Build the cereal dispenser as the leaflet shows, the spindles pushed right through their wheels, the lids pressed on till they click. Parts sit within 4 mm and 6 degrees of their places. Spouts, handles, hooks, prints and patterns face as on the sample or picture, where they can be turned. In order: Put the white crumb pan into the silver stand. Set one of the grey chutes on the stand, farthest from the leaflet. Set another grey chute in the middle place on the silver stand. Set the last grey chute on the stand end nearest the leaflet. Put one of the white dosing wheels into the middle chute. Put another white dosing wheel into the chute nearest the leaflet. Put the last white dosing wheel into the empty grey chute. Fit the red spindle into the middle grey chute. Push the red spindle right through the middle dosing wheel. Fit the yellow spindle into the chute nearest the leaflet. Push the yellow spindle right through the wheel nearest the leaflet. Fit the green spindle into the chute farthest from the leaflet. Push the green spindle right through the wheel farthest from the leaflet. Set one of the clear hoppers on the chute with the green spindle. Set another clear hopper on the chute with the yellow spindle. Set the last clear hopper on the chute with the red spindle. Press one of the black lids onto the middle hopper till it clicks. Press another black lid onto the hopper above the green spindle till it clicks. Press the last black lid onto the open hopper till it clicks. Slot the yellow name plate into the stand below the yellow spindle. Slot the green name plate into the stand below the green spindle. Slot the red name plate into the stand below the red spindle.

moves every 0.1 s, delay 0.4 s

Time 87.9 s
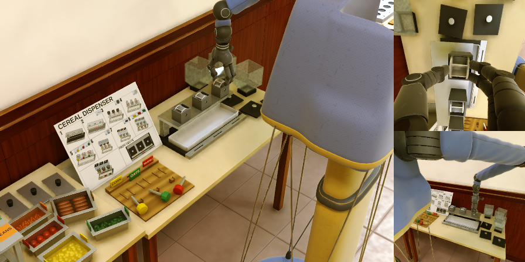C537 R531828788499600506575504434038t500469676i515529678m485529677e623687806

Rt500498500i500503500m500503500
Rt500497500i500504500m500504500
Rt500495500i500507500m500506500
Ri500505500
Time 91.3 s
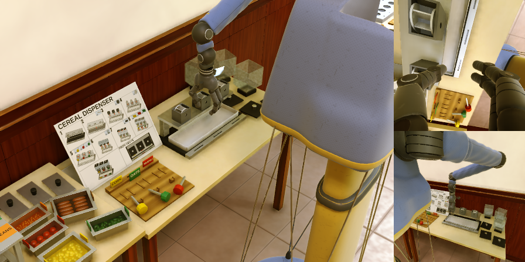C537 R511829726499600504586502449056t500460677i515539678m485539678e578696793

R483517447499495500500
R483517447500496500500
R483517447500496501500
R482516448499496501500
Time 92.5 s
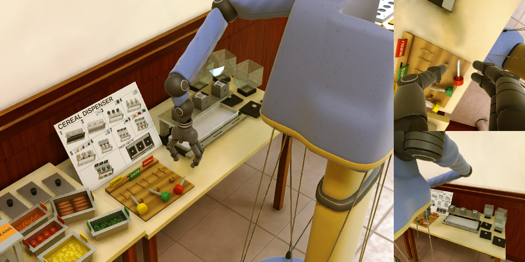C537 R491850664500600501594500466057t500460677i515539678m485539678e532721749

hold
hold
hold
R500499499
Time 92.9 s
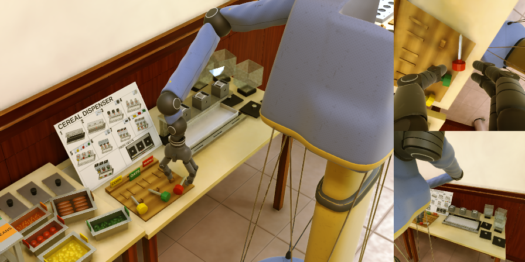C537 R484860645501600501595499470057t500460677i515539678m485539678e525729733

hold
R500500499
R500500499
hold
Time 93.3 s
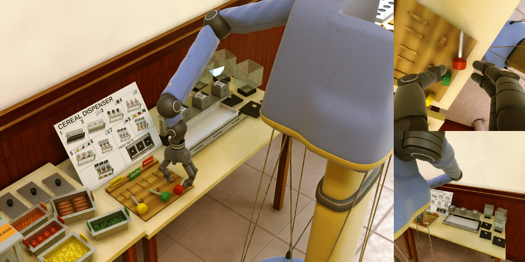C537 R484861644500600501596500471057t500460677i515539678m485539678e525730732

hold
R499510499t500505500i500494500m500495500
R499520499500501500500
R499524499t500505500m500495500
R499521500t500505500i500494500m500495500
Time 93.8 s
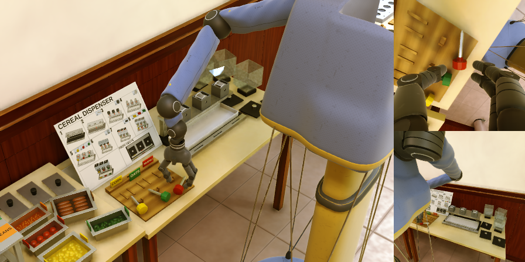C537 R484861644500600501596500471057t500460677i515539678m485539678e525730732

R500515499t500505500i500494500m500495500
R500508500t500505500i500494500m500495500
R501503499t500505500i500494500m500495500
Rt500505500i500494500m500495500
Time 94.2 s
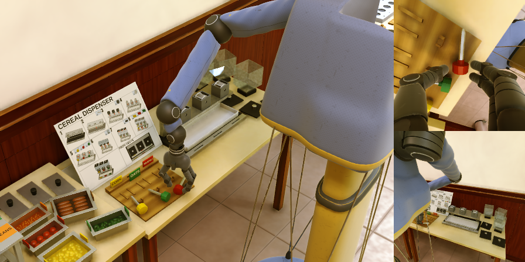C537 R483869644500600500595500470047t500465677i515533678m485534678e526734730

Rt500504499i500497499m500498500
Rt500511496i500492497m500493498
Rt500518493i500487495m500488496
Rt500520493i500485495m500486496
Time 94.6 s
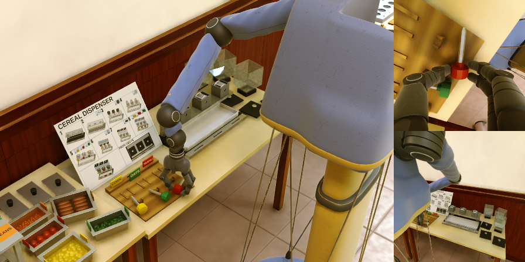C537 R483872644500600500595500470036t500470677i515528679m485529678e527737729

Ri500484495m500485495
hold
R500497499
R501490500500499500500
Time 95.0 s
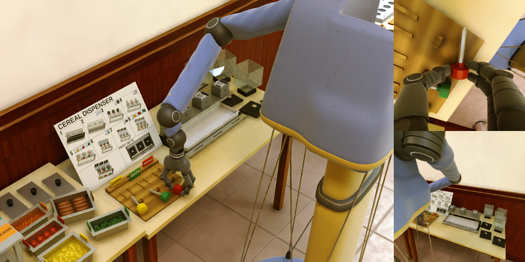C537 R483873644500600500595500470034t500471676i515527678m485528678e527737729

R503482504499498500500
R509478515499495499500
R515477528500491498500e506476529
R521477538500487498500e510472536
R524478543499485497500e515471540
R526481546499483497500
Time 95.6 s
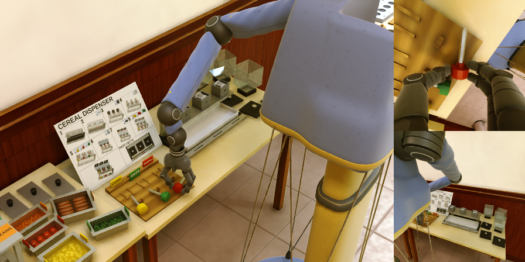C537 R484869644500600500596500471033t500472676i515526678m485528678e527735731

R525482545500483497500
R525482546500482496500
R525481545500482496500
R525482544500482496500
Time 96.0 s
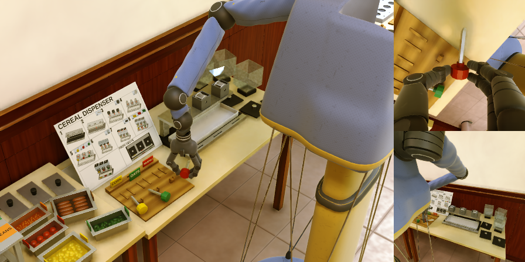C537 R491860659502600499599498488033t500472676i515526678m485528678e531724746

R525483544501482497500e518469528
R525482545501481497500e519468527
R525481545501481496500
R525482545501482496500
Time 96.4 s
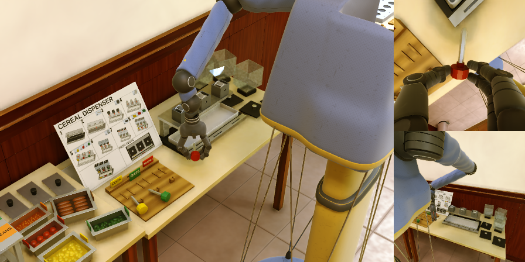C537 R502853679506600500599494514033t500472676i515526678m485528678e539713761

R525483544501482497500
R525482544501482497500
R525482544502483497500e536487526
R525482544502484497500e540491526
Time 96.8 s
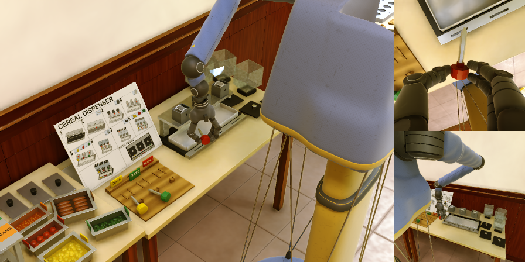C537 R513846698510599503591490540033t500472676i515526678m485528678e548700773

R526483544502485498500e539486524
R521486541502487498500e531481519
R517492534502490498500
R507501524501493499500e521504509
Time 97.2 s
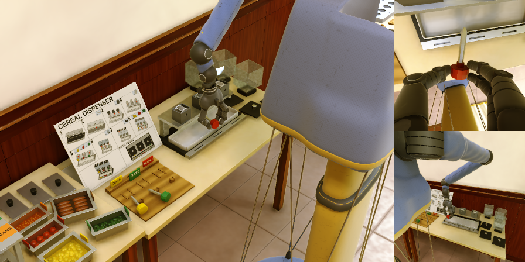C537 R523839718512599508577486562033t500472676i515526678m485528678e560691784

R500508514e518518506
R498508505501499500500e510519502
R499504501
R499501499
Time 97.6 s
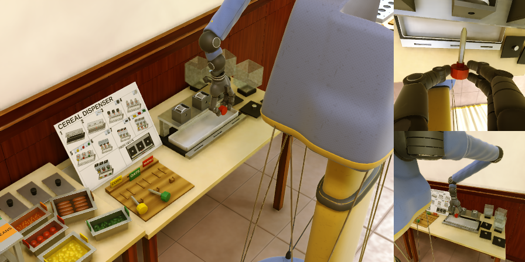C537 R531834734513598512565483574033t500472676i515526678m485528678e574685792

hold
hold
R500499499
hold
